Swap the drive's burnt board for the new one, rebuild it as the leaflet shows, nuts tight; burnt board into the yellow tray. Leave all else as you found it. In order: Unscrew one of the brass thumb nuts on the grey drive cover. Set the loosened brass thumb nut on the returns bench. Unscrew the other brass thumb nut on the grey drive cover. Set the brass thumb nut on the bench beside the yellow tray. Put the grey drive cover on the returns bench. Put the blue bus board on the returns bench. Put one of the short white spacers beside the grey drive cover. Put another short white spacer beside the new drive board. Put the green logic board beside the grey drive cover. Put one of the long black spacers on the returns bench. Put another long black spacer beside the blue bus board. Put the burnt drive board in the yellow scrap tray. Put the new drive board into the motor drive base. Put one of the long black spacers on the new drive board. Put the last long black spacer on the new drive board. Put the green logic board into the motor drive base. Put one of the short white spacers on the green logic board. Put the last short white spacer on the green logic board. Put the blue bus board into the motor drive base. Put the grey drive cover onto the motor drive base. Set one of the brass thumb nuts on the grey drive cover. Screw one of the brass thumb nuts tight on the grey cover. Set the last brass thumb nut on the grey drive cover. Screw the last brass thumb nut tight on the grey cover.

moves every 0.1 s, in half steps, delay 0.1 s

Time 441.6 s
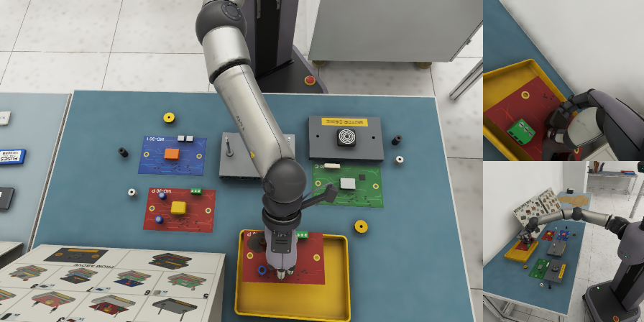C569 R513674268500600500494500400022t512521604i520556606m506556605r491536547e486621361

hold
R501498502
hold
hold
hold
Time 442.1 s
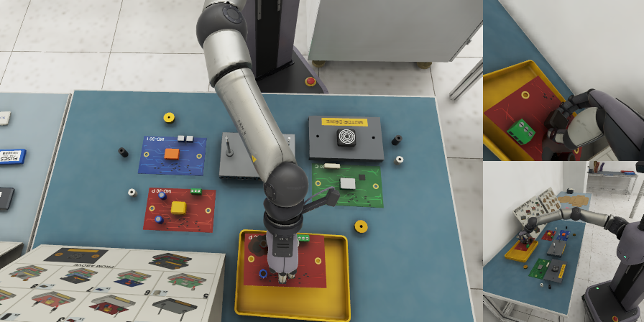C569 R513674267500600500494500400022t512521604i520556606m506556605r491536547e486621360

hold
hold
hold
R501514504
R501530504t503521493
R501532504
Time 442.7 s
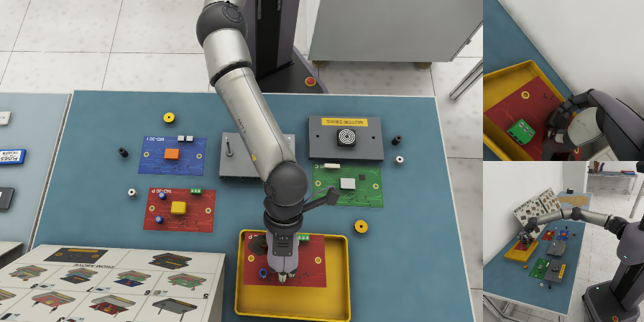C569 R513675267500600500494500400022t512521604i520556606m506556605r491536547e486621360

hold
hold
hold
hold
hold
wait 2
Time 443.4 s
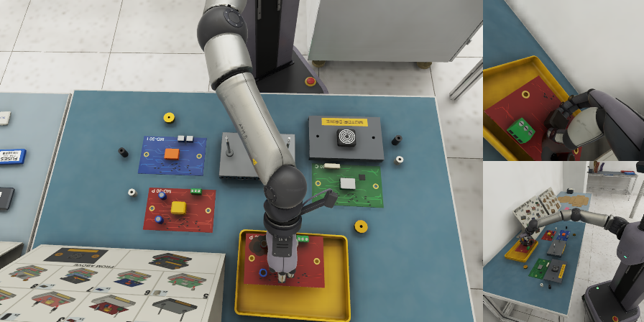C569 R513679267500600500494500400022t513521604i520556606m506556605r491536547e486623360

hold
R498506501500502500500
R494520500
R494540500500504500500
R497552500
R501548502
R500534503
